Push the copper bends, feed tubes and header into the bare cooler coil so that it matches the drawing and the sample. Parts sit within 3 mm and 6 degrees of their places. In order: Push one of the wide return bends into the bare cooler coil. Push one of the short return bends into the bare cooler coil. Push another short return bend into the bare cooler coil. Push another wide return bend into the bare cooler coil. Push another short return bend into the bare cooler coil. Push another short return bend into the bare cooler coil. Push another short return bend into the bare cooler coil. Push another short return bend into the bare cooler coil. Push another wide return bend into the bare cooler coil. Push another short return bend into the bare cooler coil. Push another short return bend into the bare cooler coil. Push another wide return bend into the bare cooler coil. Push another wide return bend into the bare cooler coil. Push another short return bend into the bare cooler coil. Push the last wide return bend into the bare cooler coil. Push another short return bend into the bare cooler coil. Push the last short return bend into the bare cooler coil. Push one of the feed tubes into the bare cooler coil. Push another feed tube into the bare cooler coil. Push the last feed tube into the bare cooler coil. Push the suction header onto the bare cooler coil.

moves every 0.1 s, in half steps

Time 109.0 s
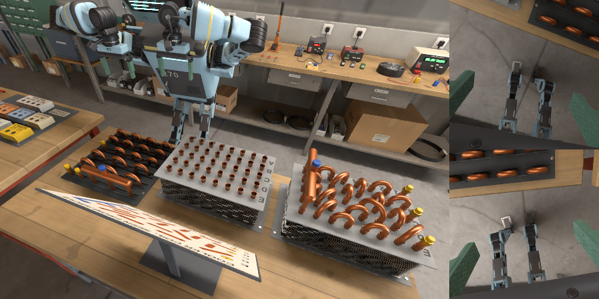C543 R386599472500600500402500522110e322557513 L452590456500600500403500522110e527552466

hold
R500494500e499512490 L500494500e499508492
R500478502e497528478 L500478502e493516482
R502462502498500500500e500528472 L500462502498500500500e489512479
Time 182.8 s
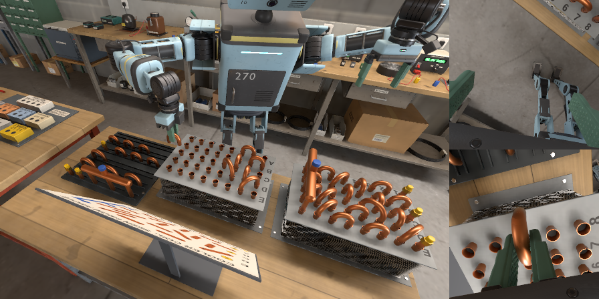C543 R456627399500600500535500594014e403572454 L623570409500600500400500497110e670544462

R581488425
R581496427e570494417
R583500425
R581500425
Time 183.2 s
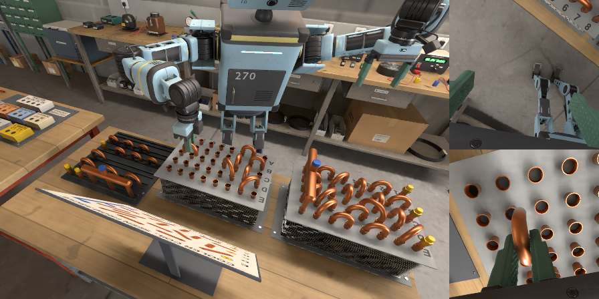C543 R471626385500600500535500594014e418571435 L623570409500600500400500497110e670543462

R581502425
R581500423
R579502425
R573506433
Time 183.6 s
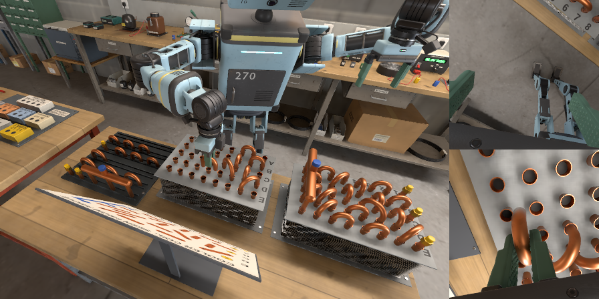C543 R491626366500600501535500594014e438571421 L623570409500600500400500497110e670543462

R562512444
R536522464
R515530483
R500520494
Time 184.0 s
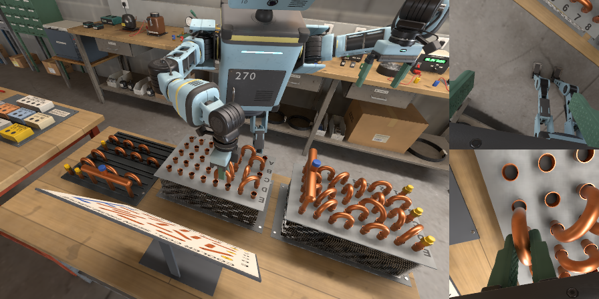C543 R500629358500600500535500594014e451573416 L624570409500600500400500497110e670543462

R498506498
hold
hold
R500508502
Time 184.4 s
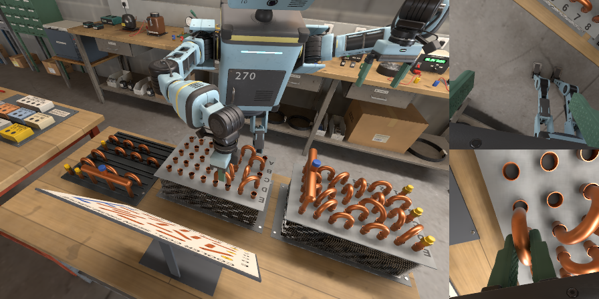C543 R500631358500600500534500594014e451574416 L623570409500600500400500497110e670543462

R498516504
R498516502
R498512500
R500512500
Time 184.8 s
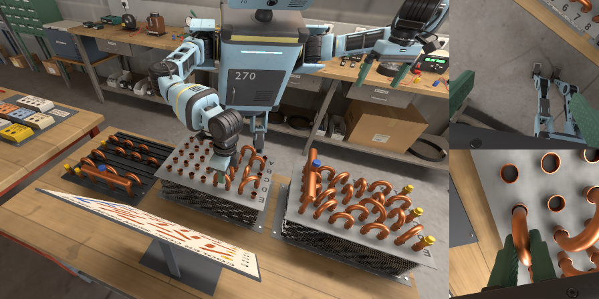C543 R500634358500600500534500594014e450575417 L623570409500600500400500497110e670543462

R500516500
R500518500
R500518500
R500512500
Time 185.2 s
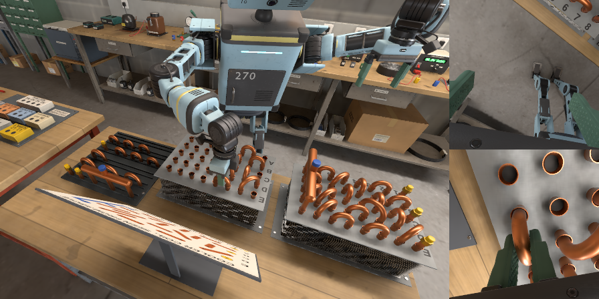C543 R500637358500600500534501594014e451577417 L623570409500600500400500497110e670543462

hold
hold
hold
R500508500502500500510
hold
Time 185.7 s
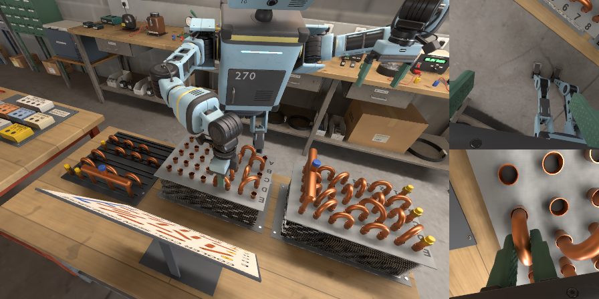C543 R500638358500600500534500594023e451577417 L623570409500600501400500497110e670543462

hold
hold
R500494500
R500480500
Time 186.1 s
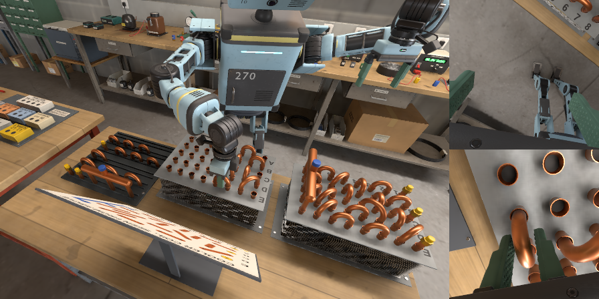C543 R500638358500600500534500594024e451577417 L623570409500600500400500497110e670543462

R500464500
R498450502
R491444507500500500512
R468448526
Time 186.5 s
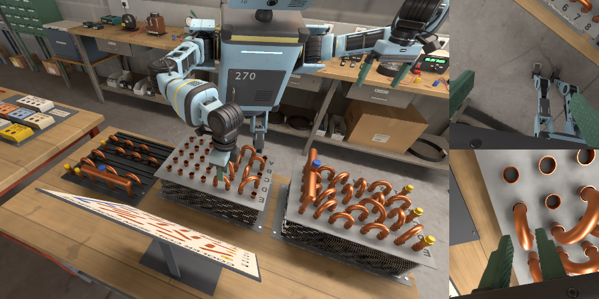C543 R499629358500600500535500594027e449572417 L623570409500600500400500497110e670543462

R441460546
R424480559e407486542
R419500565
R417512567
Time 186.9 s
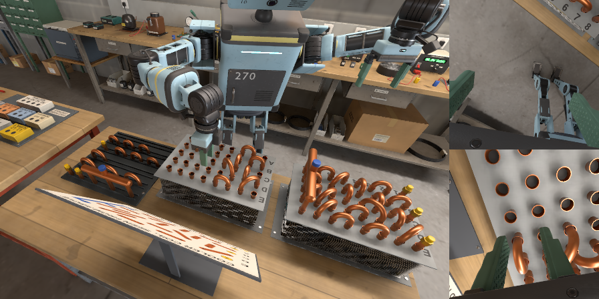C543 R484623370500600499535501594036e431570425 L623570409500600501400500497110e670544462

R417518567
R419526567
R419530565
R422534563
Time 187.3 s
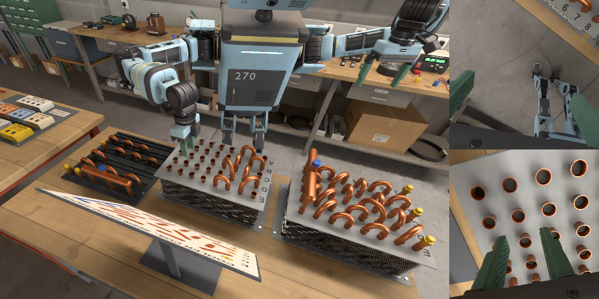C543 R467628385500600500535500594036e413572440 L623570409500600500400500497110e670544462

R422536563
R424538563
R424538561
R424538561500500500500
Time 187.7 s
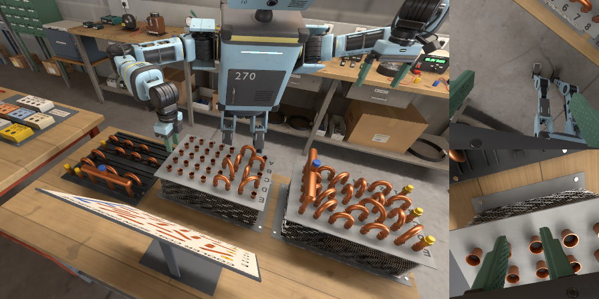C543 R450636399500600500534500594036e401574457 L623570409500600500400500497110e670544462

R422538563
R422538563
R424538561
R424538561
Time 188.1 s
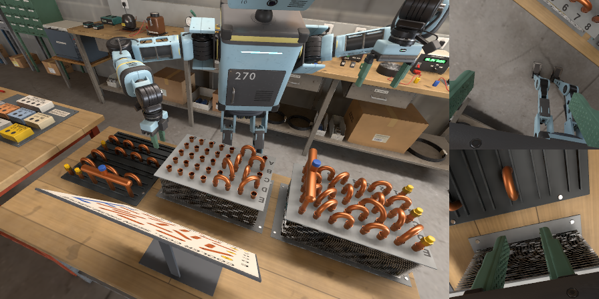C543 R434644412500600500534500594036e394574476 L623570409500600500400500497110e670544462

R424538561
R424538561
R424538561
R432538556
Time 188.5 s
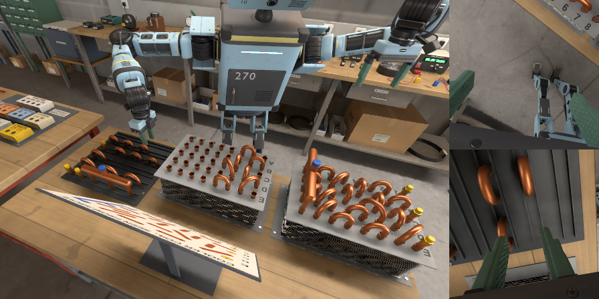C543 R417652426500600500534500594036e391571493 L623570409500600500400500497110e670544462

R445538544e497496548
R466536526
R485530509
R496520504
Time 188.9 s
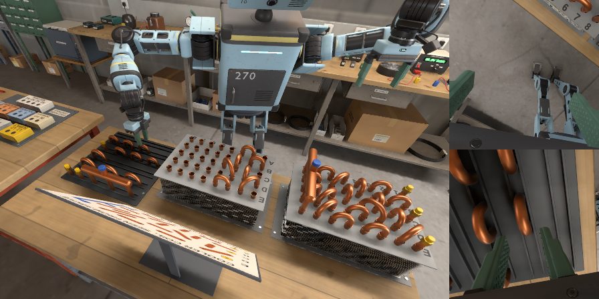C543 R409660432500600500534500594036e391571499 L623570409500600500400500497110e670543462

hold
hold
hold
R498514500
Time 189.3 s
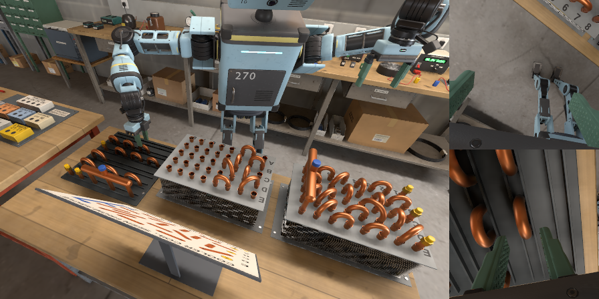C543 R409661433500600500534500594036e391571498 L623570409500600500400500497110e670543462

R496528502
R494538504
R494540504
R496536502
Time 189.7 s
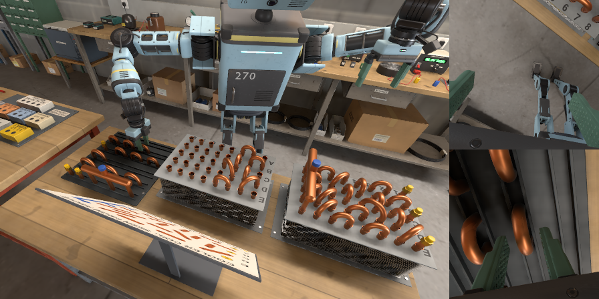C543 R408669433500600500534500594036e391572495 L623570409500600500400500497110e670543462

R496528502
R498514502
R498504502
hold
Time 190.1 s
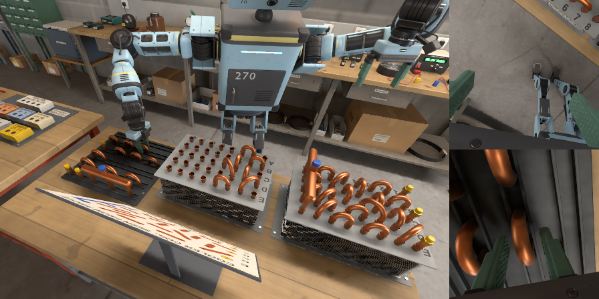C543 R407672433500600500534500594036e391573494 L623570409500600500400500497110e670543462

R500500500500500500464
hold
hold
hold
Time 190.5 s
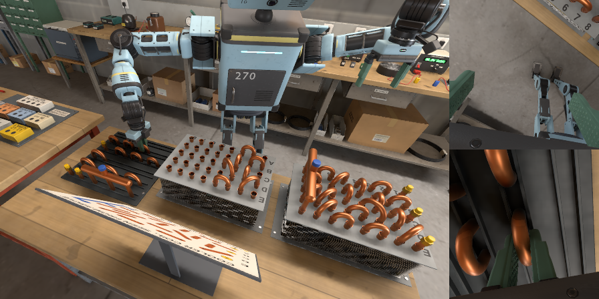C543 R407672433500600500534500594014e391573494 L623570409500600500400500497110e670543462

R500496500
R500480500
R502458498
R514432495500498500500
